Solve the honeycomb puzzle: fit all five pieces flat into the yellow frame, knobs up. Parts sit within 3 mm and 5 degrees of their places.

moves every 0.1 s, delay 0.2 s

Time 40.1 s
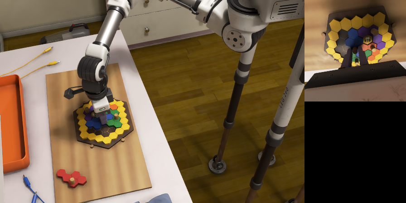C548 R456748452506600502466500594020e489659528

R500487498
R498485494500500501500
R495488484500502502508
R491494469500504502500
R488498456499506501500
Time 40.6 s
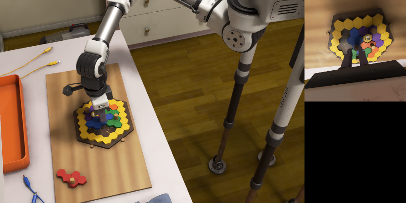C548 R455742449505600502467500594020e489656527

R486500448499507501500
R484500446499507501500
R484500445499507502500
R484500445499508502500
R484499446499508502500
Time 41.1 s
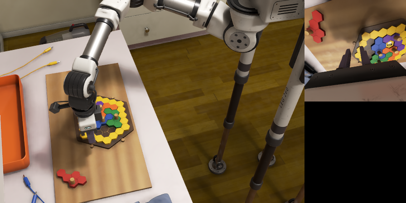C548 R447742424503600501478500598028e479659505

R485499447499507501500
R485500449499507502500
R487501456500506502500
R491505470500504501500
R495507484
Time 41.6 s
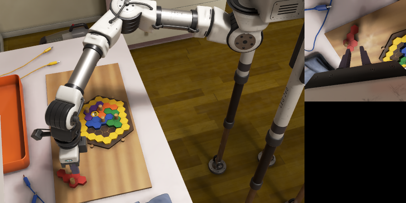C548 R439742398500600500491500600028e476664479

R498505495499501501500
R499502499
hold
hold
hold
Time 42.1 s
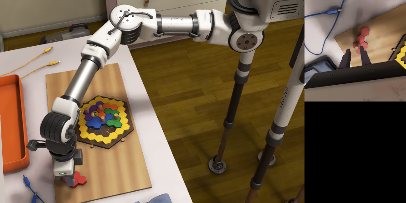C548 R438744394500600500493500600028e476666474

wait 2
R501505502
R501511504
R500515504
R500513502
R500509500
R500505500
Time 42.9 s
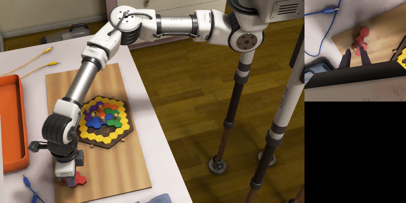C548 R438749395500600500493500600028e475668475

hold
hold
R500500500500500500472
hold
hold
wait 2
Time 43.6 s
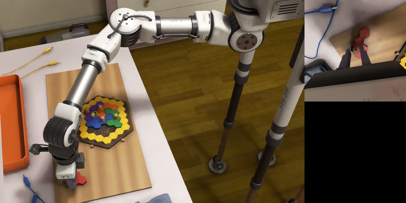C548 R438750395500600500493500600028e475669475

hold
hold
hold
R500492500
R501484502
R506472512500497500500
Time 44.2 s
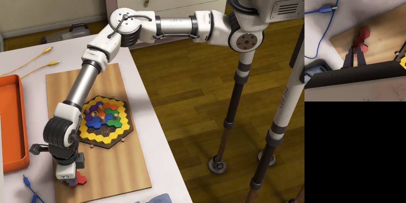C548 R438750395500600500493500600012e475668475

R512466524500493500500
R517473538501490500500
R521487547501488499500
R524497552501486499500
R524500553500486499500
